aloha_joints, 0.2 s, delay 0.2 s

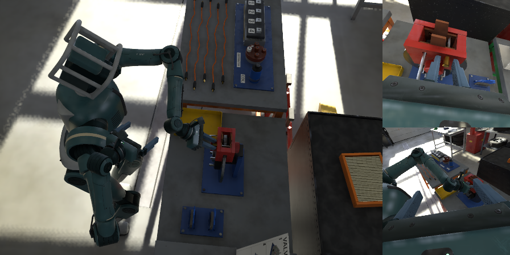R joints 45 70 34 130 -52 87 11, 250 -245 568, 56 76 -34, 82 -57 8, 110. L joints 102 -3 -106 92 -135 78 101, 532 -114 276, 82 -8 -57, -10 -99 -1, 25. Torso joints 404. Base. Camera 346 -984 1742, 5 54 -84, 100 -2 5
[1.775, -0.060, -1.846, 1.605, -2.360, 1.360, 1.763, 0.23, 0.793, 1.219, 0.601, 2.277, -0.914, 1.525, 0.197, 1.00, 0.404, 0.000, 0.000, 0.000]

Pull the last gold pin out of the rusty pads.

[1.763, -0.062, -1.856, 1.597, -2.375, 1.350, 1.768, 0.23, 0.793, 1.219, 0.601, 2.277, -0.914, 1.525, 0.197, 1.00, 0.404, 0.000, 0.000, 0.000]
